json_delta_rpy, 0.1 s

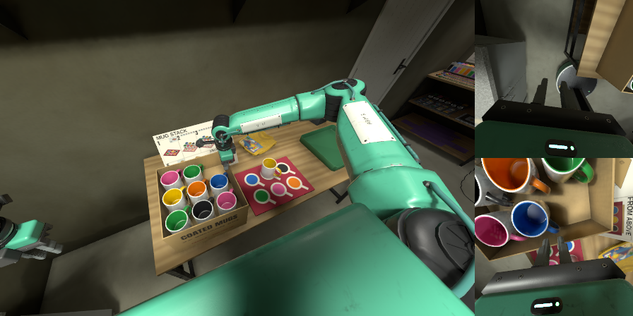R 565 -147 246, 0 0 -100, 100 -9 0, 17. L 408 405 311, 0 0 -100, 1 -100 0, 26. Base. Head -22 48. Camera 128 -28 797, 62 -25 -74, -37 -93 0

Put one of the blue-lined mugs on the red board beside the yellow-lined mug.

{"right": {"position": {"x": -1.0, "y": 14.0, "z": -0.5}, "rotation": {"roll": 0.0, "pitch": 0.1, "yaw": 4.1}}}
